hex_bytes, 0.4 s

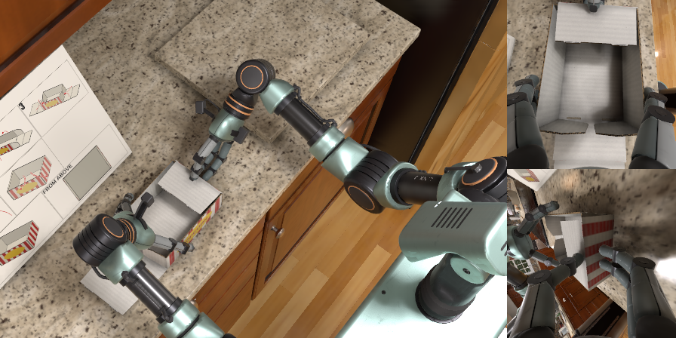R -27 1451 743, -46 64 -61, 39 76 51, 22, tips 0 -20 145, 12 19 146, -12 19 147. L -109 1462 629, 36 80 48, 80 0 -60, 126, tips 0 82 141, 12 -81 143, -12 -83 142. Base. Camera 2425, 5 89 46, 100 -6 0

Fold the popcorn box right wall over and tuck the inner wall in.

80180B8027E28017FFD7A80080180D80080080080080080080080080080080080000080080080080080080080080E800800800800
